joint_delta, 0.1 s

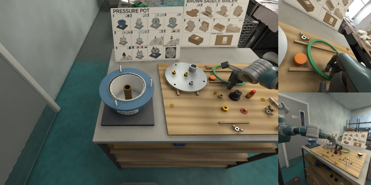R joints 89 72 -108 85 54 -45 64, 593 -484 24, 5 -2 -100, 86 -50 5, 17, tips 16 25 107, 17 70 108, 7 43 74, -10 40 66, -21 39 59. Torso joints 658. Base. Head 0 52. Camera 128 -6 543, 62 0 -79, 0 -100 0

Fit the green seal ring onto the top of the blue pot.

R508504505505507489490501t500500500i501501500m500500500r500500500l500500500
